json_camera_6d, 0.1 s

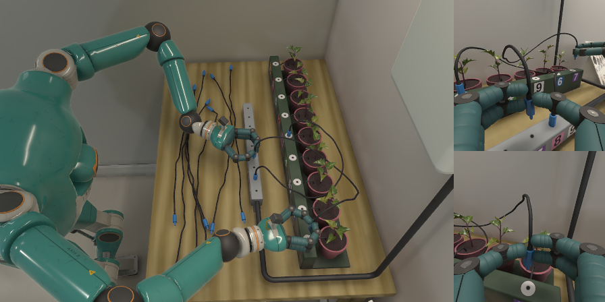R 218 180 941, 96 -17 24, 29 69 -67, 5, tips 0 -12 129, 12 10 130, -12 11 131. L 90 1 1136, 87 39 -29, -49 71 -51, 5, tips 0 12 129, 12 -10 130, -12 -11 131. Base. Camera 1009, -1 -62 -78
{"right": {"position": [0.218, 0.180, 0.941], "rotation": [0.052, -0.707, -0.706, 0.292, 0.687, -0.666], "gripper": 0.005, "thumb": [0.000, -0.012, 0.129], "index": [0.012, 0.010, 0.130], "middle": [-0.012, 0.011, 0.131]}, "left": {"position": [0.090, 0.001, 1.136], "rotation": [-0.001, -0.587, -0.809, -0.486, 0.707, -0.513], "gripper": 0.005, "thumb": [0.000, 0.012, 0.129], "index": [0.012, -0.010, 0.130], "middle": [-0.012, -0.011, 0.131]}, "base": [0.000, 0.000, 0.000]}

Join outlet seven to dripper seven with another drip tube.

{"right": {"position": [0.219, 0.192, 0.955], "rotation": [0.027, -0.746, -0.665, 0.229, 0.652, -0.722], "gripper": 0.000, "thumb": [0.000, -0.006, 0.126], "index": [0.012, 0.006, 0.128], "middle": [-0.012, 0.005, 0.128]}, "left": {"position": [0.090, 0.017, 1.146], "rotation": [-0.049, -0.547, -0.836, -0.433, 0.766, -0.475], "gripper": 0.000, "thumb": [0.000, 0.007, 0.126], "index": [0.012, -0.006, 0.129], "middle": [-0.012, -0.005, 0.128]}, "base": [0.000, 0.000, 0.000]}
